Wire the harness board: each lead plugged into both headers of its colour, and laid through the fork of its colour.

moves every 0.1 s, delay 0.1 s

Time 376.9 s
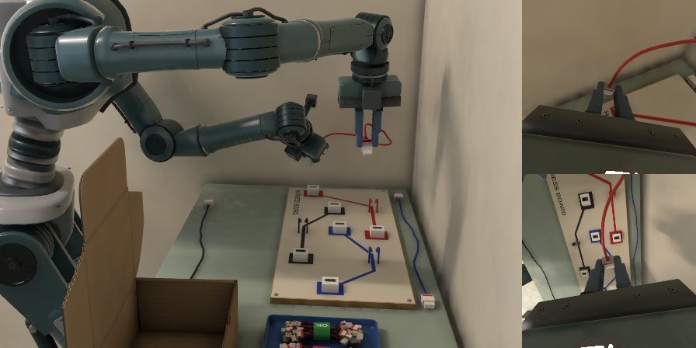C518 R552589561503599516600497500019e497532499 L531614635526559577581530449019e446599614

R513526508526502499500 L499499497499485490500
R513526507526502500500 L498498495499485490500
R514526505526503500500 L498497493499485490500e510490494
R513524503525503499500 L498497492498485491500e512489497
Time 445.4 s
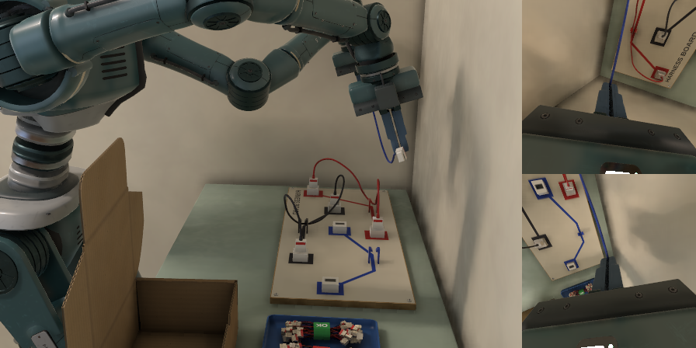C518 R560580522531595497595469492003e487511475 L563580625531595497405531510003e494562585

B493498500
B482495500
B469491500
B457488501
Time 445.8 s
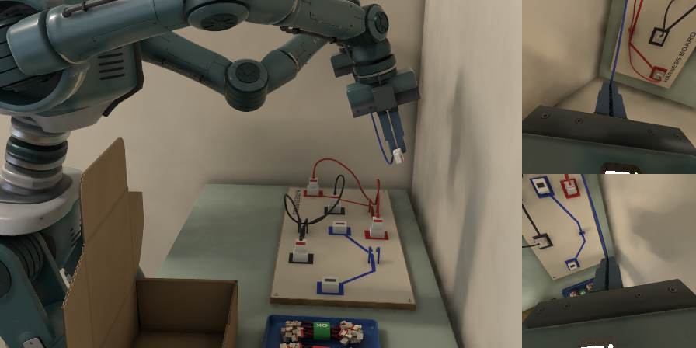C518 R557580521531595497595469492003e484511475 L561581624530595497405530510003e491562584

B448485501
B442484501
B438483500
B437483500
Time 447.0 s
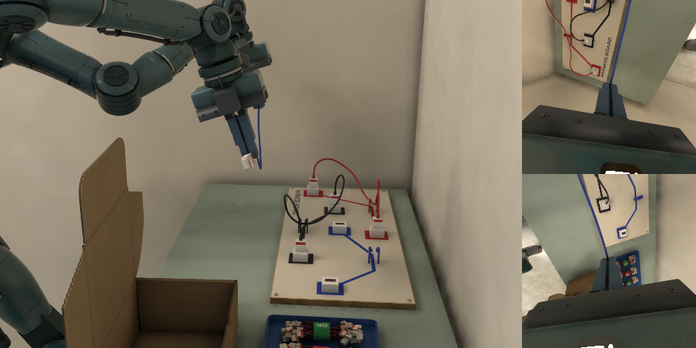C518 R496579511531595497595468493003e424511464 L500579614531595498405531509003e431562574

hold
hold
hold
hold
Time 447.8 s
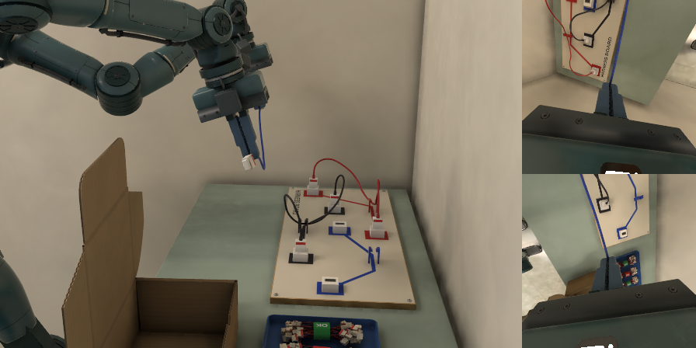C518 R497580512531595497595469493003e425511465 L500580614531595497405531509003e432562574

hold
R497504501 L498504501
R494509503499500501500 L496509503
R489517506499500502500 L493517505
R484524509499501502500 L491524506
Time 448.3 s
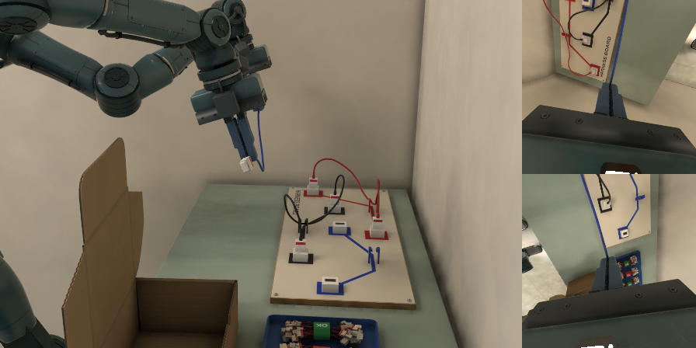C518 R496581512531595497595469493003e425511465 L499582615531595497405531509003e431563574

R478532511498501503500 L487533508
R473538511498501503500 L483539511
R471542510 L480542513
R470544507499501501500 L478543512
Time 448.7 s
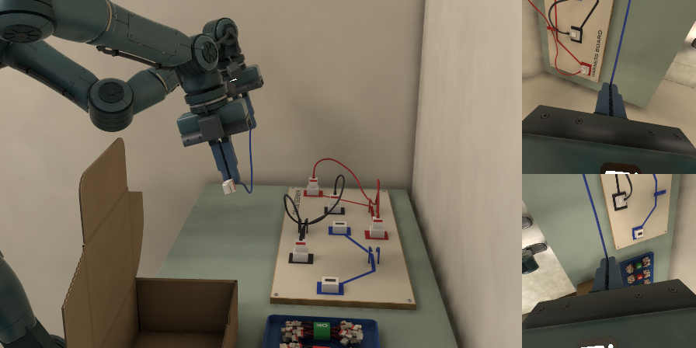C518 R487594516527596494596473492003e426514466 L494594618531595497405531509003e427571573

R471543502500501500500 L477542511
R473542498501500499500 L477540510
R477535496502500498500e500515489 L480534508
R482527495502500497500e499517486 L484527505
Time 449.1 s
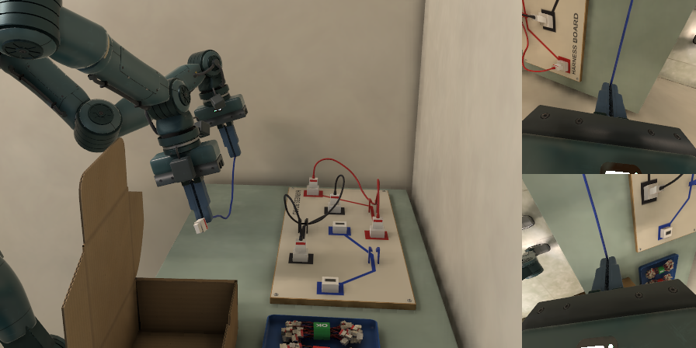C518 R475612517527596494596473492003e427519465 L485612623531595497405531509003e419581573

R488519495502500497500e499511490 L488519503
R493513496e499508493 L492513502
R496512498e500508497 L497512501
R499516499e501515499 L499516500
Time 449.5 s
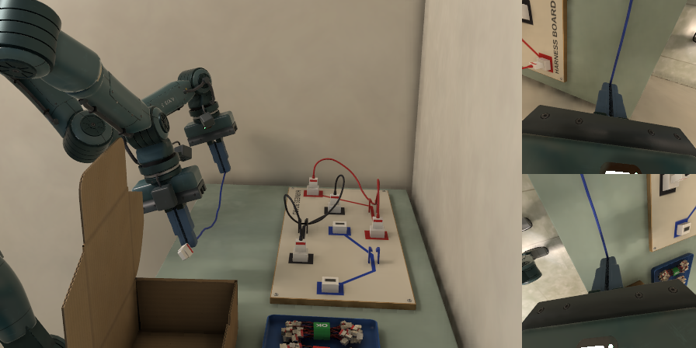C518 R469621516530595497595470491003e427525461 L480621625531595497405531509003e415585572

R501523499e501524498 L500522500
R501528499 L500527500
R500526499 L500525500
R500520500 L500521500
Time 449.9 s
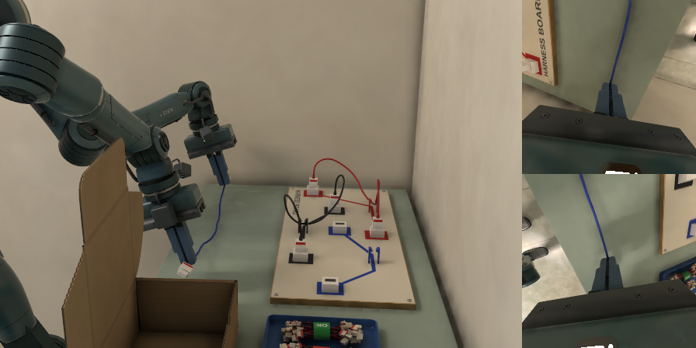C518 R469628515530595497595470491003e427533461 L479628625530595497405531509003e412587572

R500512500 L500513500
R500508500500501499513 L499508500500500500513
L500503500
R500501500500500500500
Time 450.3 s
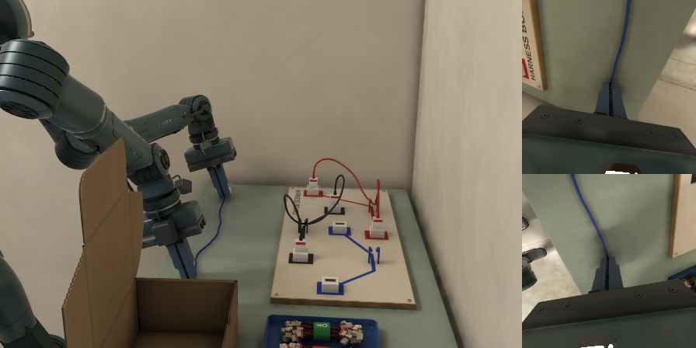C518 R469636515531595497595469491006e427537462 L479636625531595497405531509006e411589573

hold
R500499500500500500504 L500499500500500500505
R499497500 L499497500
R498494500500500500506 L497494500500500500506
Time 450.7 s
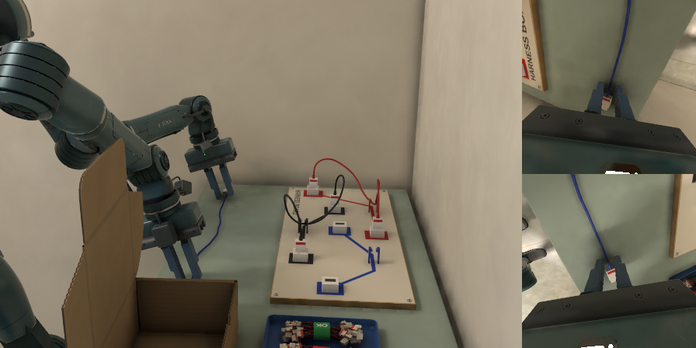C518 R469636515531595497595469491020e427538463 L480636625531595497405531509021e411589573

R497489501498500502500 L497489500503499501500
R496486501495501503507 L497486500507499502506
R497485501491501505500 L498486499513498504500e494502490
R498487500488502508506 L499488499517497506506e488509494
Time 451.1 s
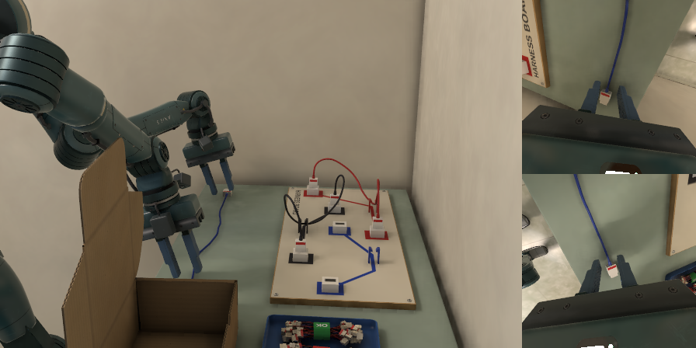C518 R468632516529596494595471491033e427535463 L478632625529596502405529510033e410589571

R500488501484503511500 L500489499522497507500e484514501
R501490501481503513506 L501491499524497508506e484515507
R500491501480503513500 L501492499525496508500e487513511
R500491501481503513500 L502491498525496508500e491512515
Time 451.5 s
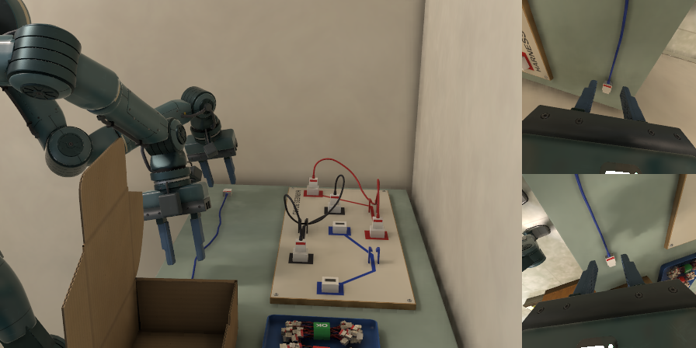C518 R468627515515595472598482493045e430534475 L478627624520593531402517512045e404593571

R501491501483503512500 L502491498523497507500e494510519
R501493500485502510500e496520533 L501493498519497506500e498507520
R500494500489501507500e495518523 L500495499513498504500e500503513
R500497499493501504500 L500497499509499503500
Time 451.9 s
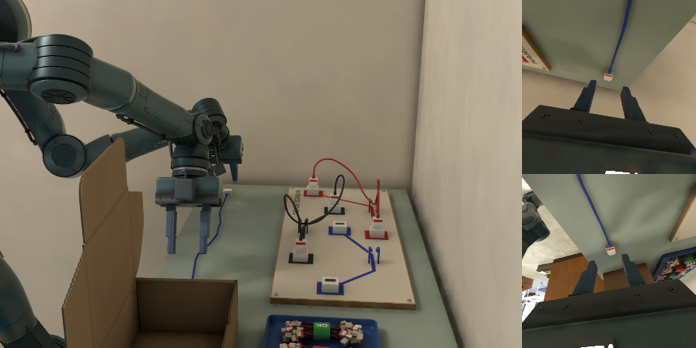C518 R469623516498586449600497491045e429540492 L479624623509579560401503510045e402597578

R501498499
hold
R500500500499500500500 L500499500
hold
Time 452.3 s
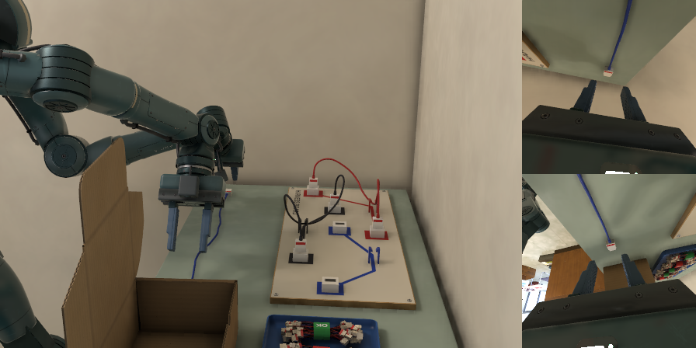C518 R469622516495582443600500491045e428543496 L479623623506574567400500510045e402597579

R500500501500500500500
hold
hold
hold
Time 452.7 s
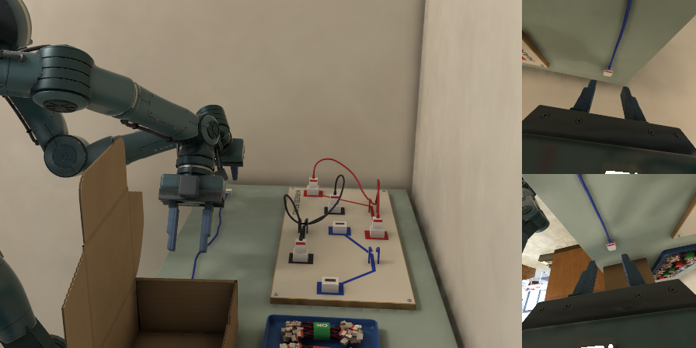C518 R469622516495582443600500491045e428543496 L479623623506575566400500510045e402597579

R501504498500499500493 L501504501500500500493
R501509496500499500490 L502508504500500500490
R502515493500498500500 L503514507
R503519492500497500500e498517496 L503518509500499500500
R503521491 L502518510
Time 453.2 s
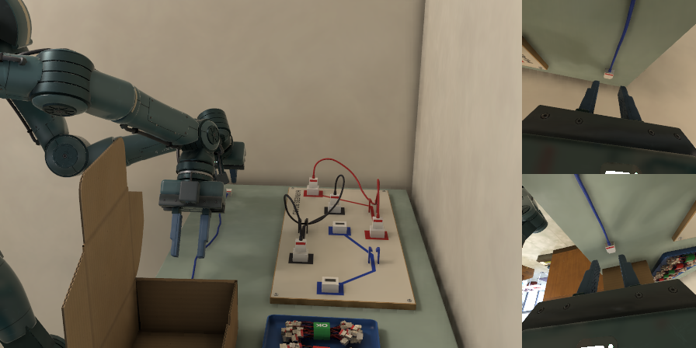C518 R469625514496582443600500492035e428545496 L480626624506575566400500510035e403597580

R502519491500499500500 L502516510
R501516491 L501514509
R500513492500499500497 L501512508500500500497
R499510495500500500497 L501508506500500500497
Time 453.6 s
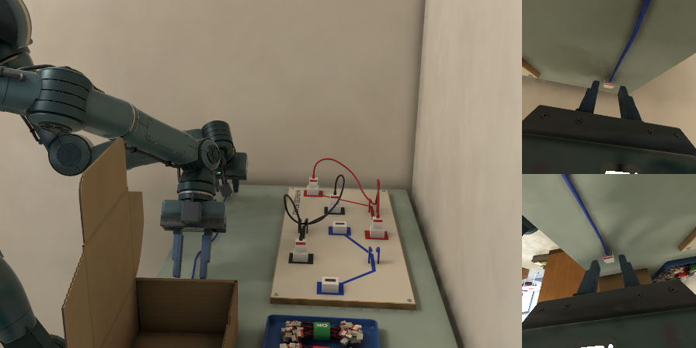C518 R470633511497582443600500495035e426551495 L480633628505574567400500509035e403598583

R499507497 L501506503
L500503501
hold
R500500500500500500468 L500500500500500500468
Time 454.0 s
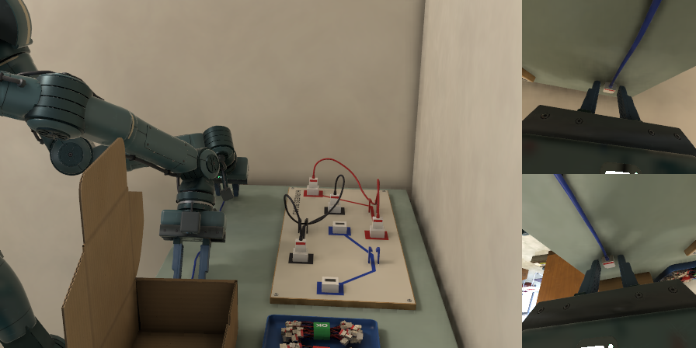C518 R470636509497582443600500495032e426553494 L481635630505574567400500509032e403598584

L500500500
hold
hold
hold
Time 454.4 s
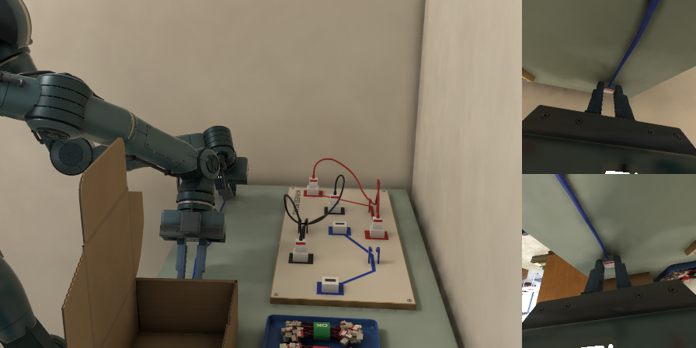C518 R470636509497582443600500495019e426553494 L481635630505574567400500508019e403598584

hold
Le498502504
Le498504510
Le498504514
R500499500 L500498501
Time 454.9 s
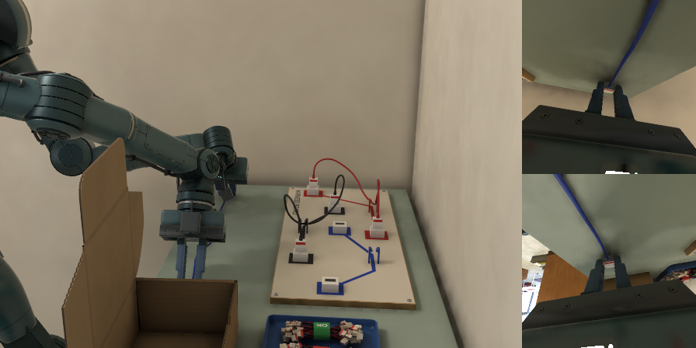C518 R470636509497582443600500495019e426553494 L481635630505574567400500509019e403599586

R500496500 L500496500
R500491501 L500493499
R500486502502500500500 L500490498500500499500
R499480503504500501500 L498487496499499498500
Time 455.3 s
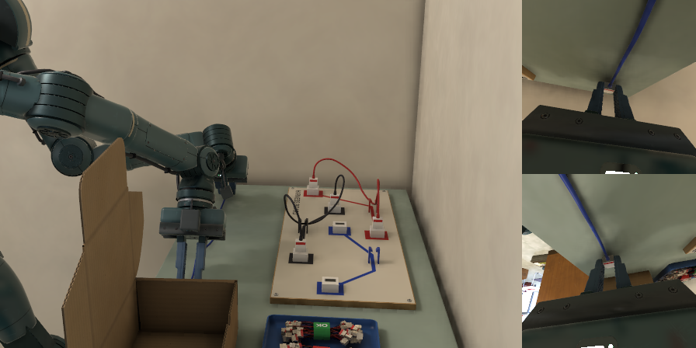C518 R470634509497582443600500495019e427552493 L481634630505574566400500509019e403599588

R498473503507501503500 L495485494498497498500
R496468504511502505500 L493485491496494496500
R495464503515502507500 L490487488495491494500
R495460503516502508500 L487490486493488492500
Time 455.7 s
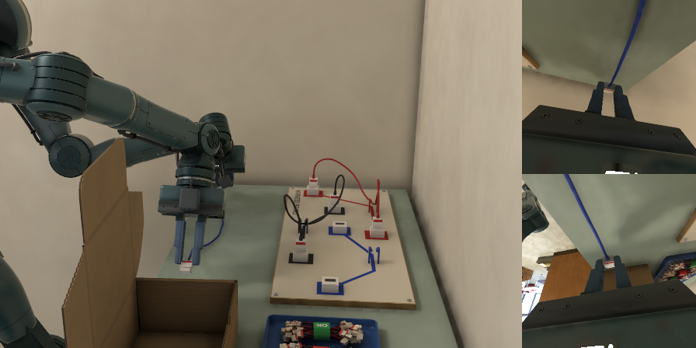C518 R469624511493587451600505494019e429543486 L479628628506576564400504504019e402599586

R496458501515503510500 L486491486493486491500
R497455500512503511500 L486491486494484489500e492501489
R498453498507502512500 L488489487496484488500e492501490
R498451497504501512500 L491487489499484488500e493501492
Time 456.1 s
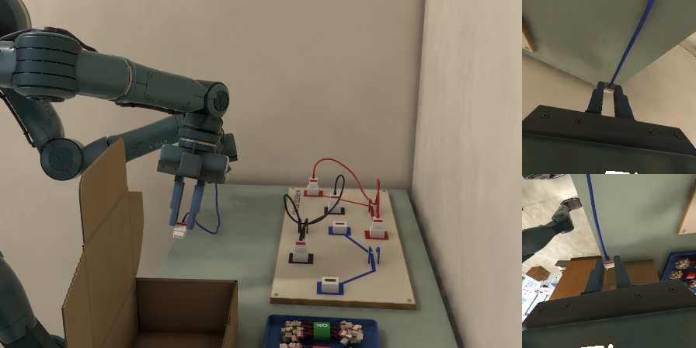C518 R467607511479593471598519492019e429534474 L473624622504582558403517484019e399599580

R495451497503500514500 L495487492502485488500e495503499
R492451498504499516500e500480511 L500489494504486487500e497502501
R488452501505498518500e499475515 L505492496506486486500e498502503
R487455503507498517500e498476515 L508495497507488487500e500501504
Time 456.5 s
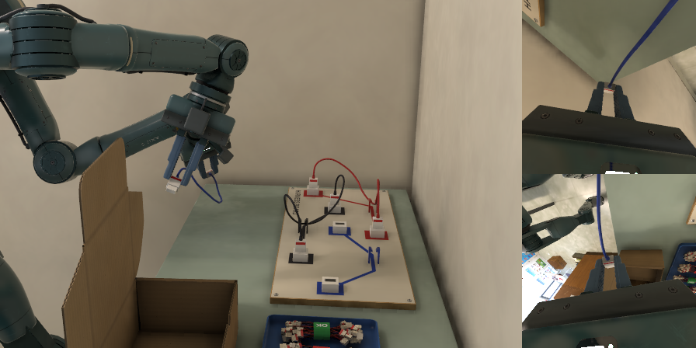C518 R465589510463590475593536493019e429526476 L471619618506581559412532466019e397600578

R486463505507498516500e497476516 L509498499507491490500e502501507
R487471504507498513500e496472519 L508499500506493492500
R491480504505498509500e494476518 L506499500504495494500
R495488503503499505500e496485514 L504499500502497496500
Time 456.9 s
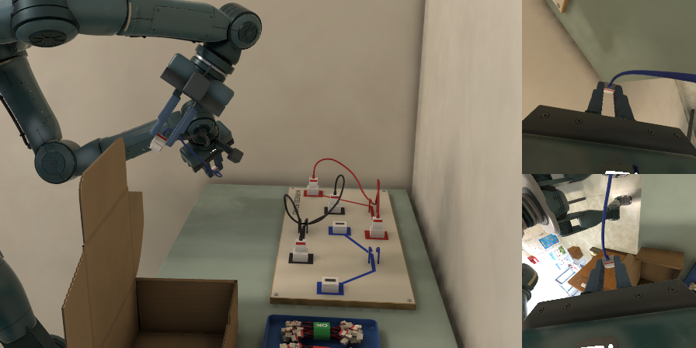C518 R460571511443580482582558499019e428515482 L474617617509573567425549456019e398600580

R498495501502500503500e498494508
hold
R500500500
L500500500
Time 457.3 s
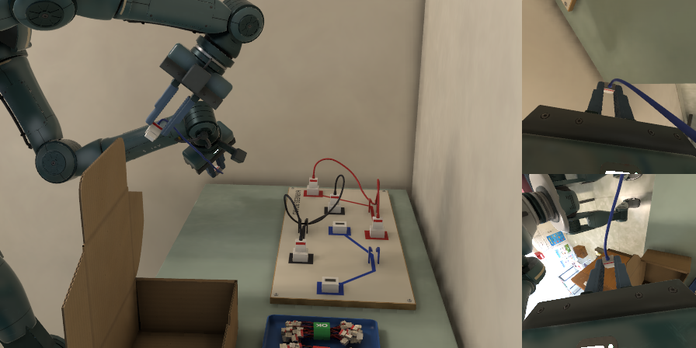C518 R458567512438577485577563502019e427511486 L475617617510571570429554455019e398600580

hold
R500500500
R500496500e500496500 L500497500e500496500
R500489500e500489500 L500489500e500489500
R500480500e500481500 L500480500e500482500
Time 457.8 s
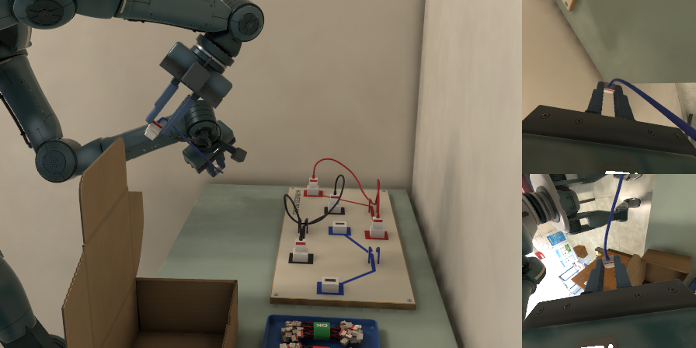C518 R458566512438577485577563502019e427511486 L475616617510571570429554455019e398600580

R500475500e500477500 L500474500e501478500
R500474500e500477500 L500474500e501477500
R500476500e500478500 L500477500e500478500
R500481500e500479500 L500481500501500500500e499479500
